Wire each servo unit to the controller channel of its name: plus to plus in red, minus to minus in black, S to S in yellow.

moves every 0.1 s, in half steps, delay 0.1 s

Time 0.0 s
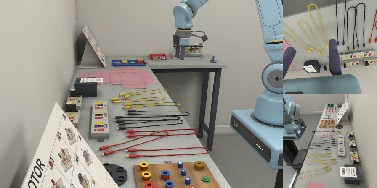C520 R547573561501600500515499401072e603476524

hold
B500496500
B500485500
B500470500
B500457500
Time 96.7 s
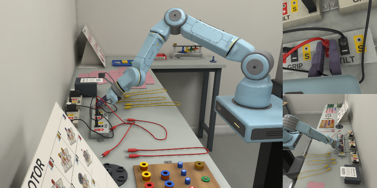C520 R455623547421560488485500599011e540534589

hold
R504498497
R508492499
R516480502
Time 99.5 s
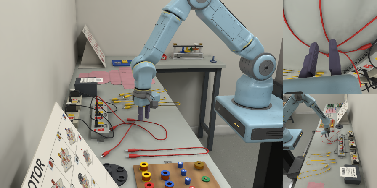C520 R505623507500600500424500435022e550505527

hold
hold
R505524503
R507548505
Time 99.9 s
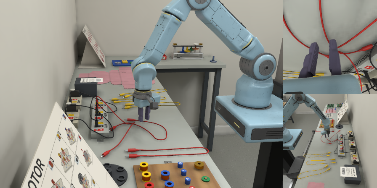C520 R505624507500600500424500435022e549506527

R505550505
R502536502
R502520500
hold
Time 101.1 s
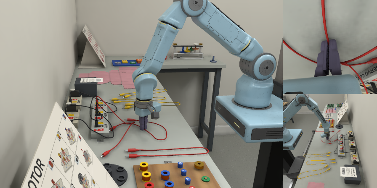C520 R507633508500600500424500435002e545511525

hold
R505500493
R516496485
R533490475
R545484467
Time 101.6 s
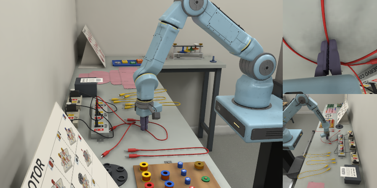C520 R508633507500600500424500436002e546511524

R554484459
R556488457
R558492457
R560496454
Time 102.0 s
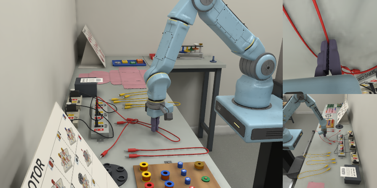C520 R519630499500600500424500435002e552506517

R560498454
R560502456
R558506459
R558510457
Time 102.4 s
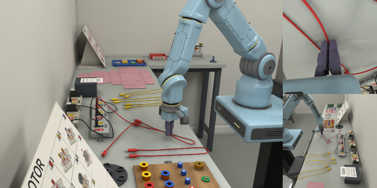C520 R532629489500600500424500435002e559503508

R556512459
R553512463
R538508474
R524506482
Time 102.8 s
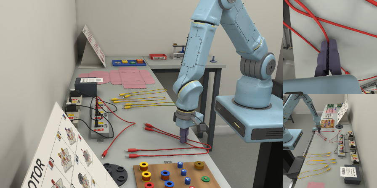C520 R544631480500600500424500436002e566503499

R509504493
hold
R500500500
hold
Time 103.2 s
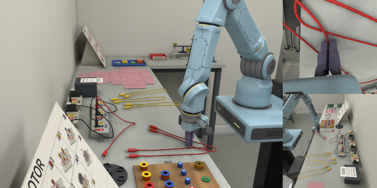C520 R547632478500600500424500436002e567504496

hold
hold
R500500500500500500516
hold
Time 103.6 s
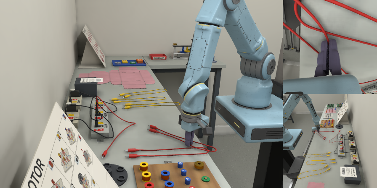C520 R547632478500600500424500435002e567504496

hold
hold
R500492500
R498480500
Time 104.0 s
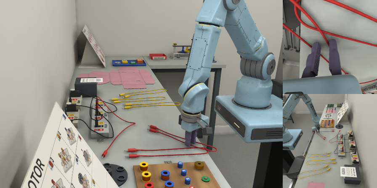C520 R547632478500600500424500435018e567504496

R488456500
R469426497
R446414494502484510500e528456540
R426426493506458525500
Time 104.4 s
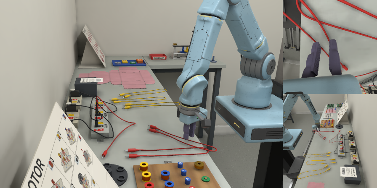C520 R544623478500600500424500435018e571498501

R416444491510438539500
R416460491511426547500
R420470490512422549500
R429480489513426547500
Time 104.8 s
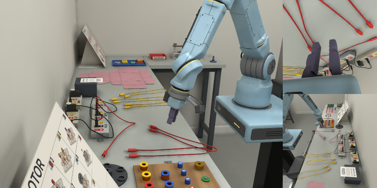C520 R527610476474597500458489410018e578493502

R435486486511426543500
R437488483507420535500
R437492487506416527500
R444496488505422517500e450514520
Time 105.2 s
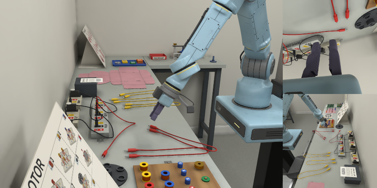C520 R512606473450585484518492402018e583495493

R454500489503430508500e438512542
R458504488503434504500e434518543
R454506489502432502500e437530526
R451510487502428502500e437542514
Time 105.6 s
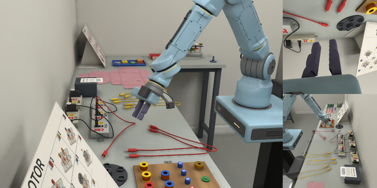C520 R501605471459582460567498426018e571498500

R442518489502426502500e427558511
R430528491502426502500
R432544492504442501500
R441556495502470500500
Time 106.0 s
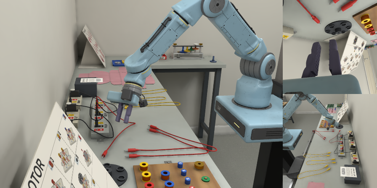C520 R490608468481582447594499465018e555511503

R459552494
R477540497
R494522499
hold
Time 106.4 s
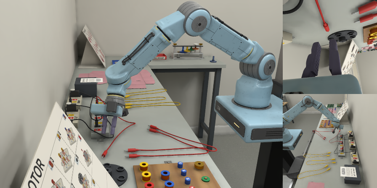C520 R479619467492583445599499485018e545524503

hold
hold
hold
hold
R495524470500502500500
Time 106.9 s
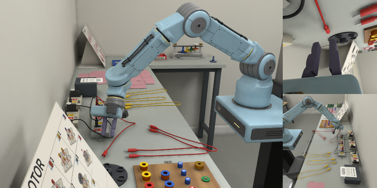C520 R479620467492583445599500484018e545525503

R491548445500504500500
R493558453500504500500
R497546478
R499526494500502502500
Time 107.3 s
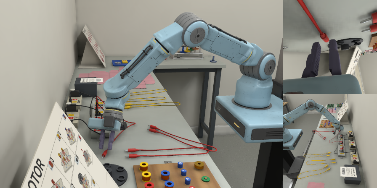C520 R477630459490583445598500482018e543533499

hold
R500500500
hold
R500500500500500500482
hold
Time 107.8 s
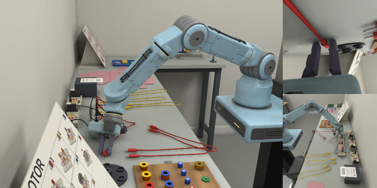C520 R477632458490583445598500482018e543535498

R500500500
hold
hold
hold
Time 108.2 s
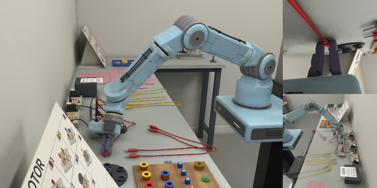C520 R477632458490583445598500482011e543535498

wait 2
R500490500
R498474502500498502500
R493442509503488518500
R488416516507478535500
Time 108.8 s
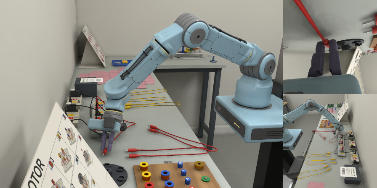C520 R477628459489583445599503484011e543533498

R482412525511470547500
R475422532512464553500
R470432539513464555500
R470442541513464555500e517462520
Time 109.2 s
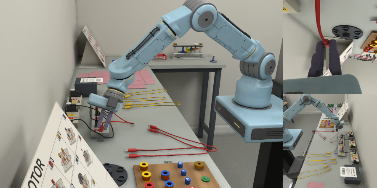C520 R472610465472580447592538509011e550520501

R474456538512466551500e516480500
R470462539514466550500e515496481
R463460550519460560500e513510468
R457462559526456565500e506524463
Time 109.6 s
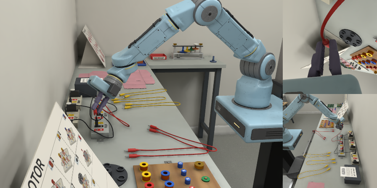C520 R466599474456571444565568535011e553514501

R452470570548460559500e505526465
R449480577567470552500e505526465
R448490583577476551500e503538457
R446502585578478549500
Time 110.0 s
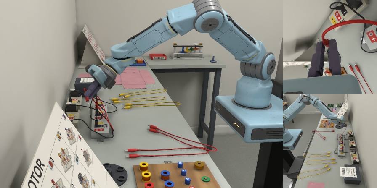C520 R455593490441568457520564574011e555519494

R441514588578478549500
R439528590576478547500
R442552586562482537500e464616475
R449572575542488526500
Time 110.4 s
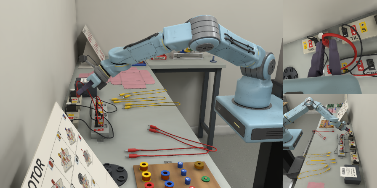C520 R442597509423561482490516598011e552534486

R464578552523494515500
R480572529
R492552511
R497532505
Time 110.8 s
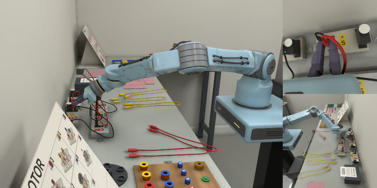C520 R436613519418556488485500599011e544555486

R500514502
hold
R500502500
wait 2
R500500500
R498504500
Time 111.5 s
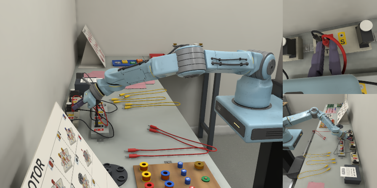C520 R435616519418556488485500599011e543558487

R496516499
R494522499
R492518499
R486508498
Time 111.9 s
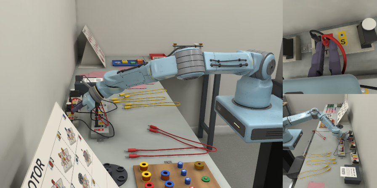C520 R435618519418557488485500599011e542560487

R477504497
R475502498
R479500497
R487500496
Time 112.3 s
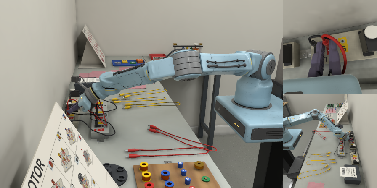C520 R430619518418556488485500599011e540562490

R493504497
R498510500
R500520500
R500530500
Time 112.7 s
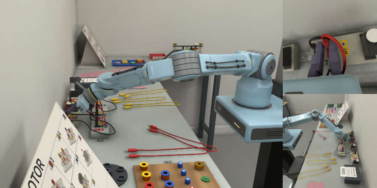C520 R429620518418556488486500599011e539563491

R500534498
R500534498
hold
R500520498
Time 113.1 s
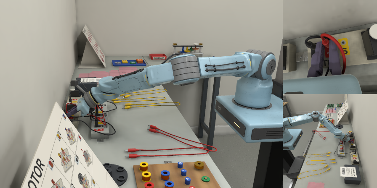C520 R429623518417554488486500599011e539566491

R500514498
R500510498
hold
hold
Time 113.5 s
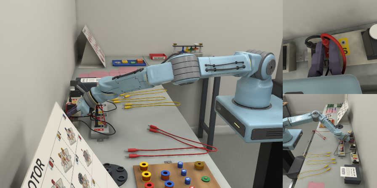C520 R429623518417555488486500599011e539566491

R500508498500500498510
R500508498500500498507
R500508498
hold
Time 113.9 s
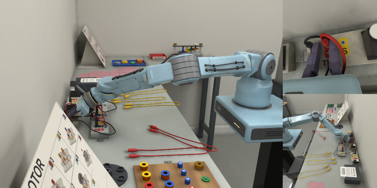C520 R429624518417555488486500599018e539566491

R504502499
R508496501
R516484502
R527466504e515470481
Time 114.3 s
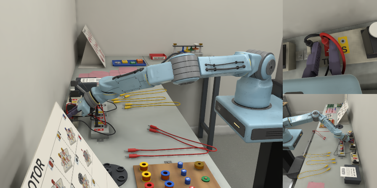C520 R430623518418556488486500599018e539565491

R537444504e523452476
R547422501e534432470
R558414493490510498500e545416467
R573418485469530495500e560396467
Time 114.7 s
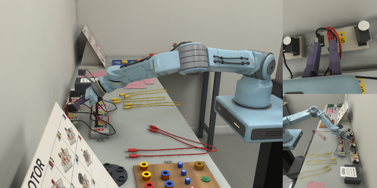C520 R439610519418555488487501599018e544555485

R584430481448550494500
R584446481436564492500
R580462480430570491500
R576474480428572491500
